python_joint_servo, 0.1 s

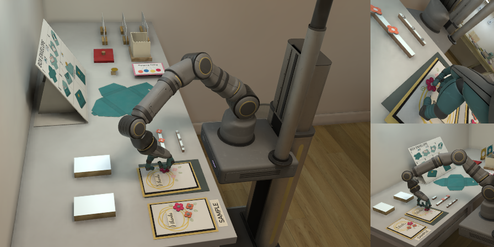R joints -3 44 37 77 -8 93 -144, 403 204 13, 9 0 -100, -99 -6 -9, 17, tips 13 19 91, 14 60 91, 5 37 62. Torso joints 504. Base. Camera 587 1155 900, -22 -79 -58, -97 21 7
arm.servo_j([-0.053, 0.773, 0.646, 1.342, -0.131, 1.628, -2.519])
arm.gripper.move(0.017)
arm.move_thumb(0.013, 0.019, 0.091)
arm.move_index(0.014, 0.060, 0.091)
arm.move_middle(0.005, 0.037, 0.062)
torso.move(0.504)
base.move(0.000, 0.000, 0.000)

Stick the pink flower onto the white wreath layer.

arm.servo_j([-0.052, 0.784, 0.642, 1.350, -0.137, 1.611, -2.524])
arm.gripper.move(0.018)
